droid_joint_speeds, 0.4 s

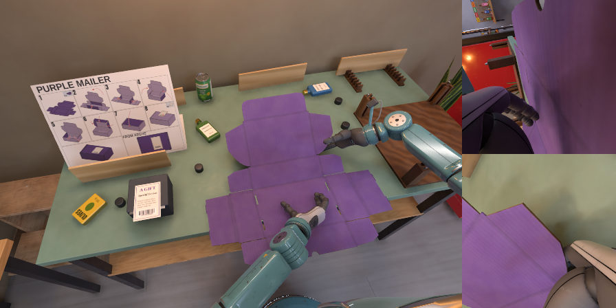R joints 45 21 -30 52 90 -67 63, 573 -117 893, -9 99 -4, 47 1 -88, 96, tips 15 -12 123, 21 98 126, 1 111 124. L joints 15 19 -57 100 -11 -27 -34, 428 -21 813, 84 -3 -55, 1 100 -4, 92, tips 13 7 124, 18 -100 126, 4 -100 126. Torso joints 348. Base. Camera 143 228 1517, 59 -8 -81, -18 -98 -4

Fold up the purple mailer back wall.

[-0.14, 0.13, 0.07, 0.30, 0.12, -0.18, -0.60, 0.00, 0.000, 0.000, 0.000, 0.000, -0.003, 0.000, 0.004, -0.008, 0.002, 0.00, 0.00, 0.00, 0.00, 0.00, 0.00, 0.00, 0.13, -0.008, -0.016, 0.003, -0.009, 0.008, 0.001, 0.000, 0.005, 0.000, 0.000, 0.000, 0.000, 0.000]
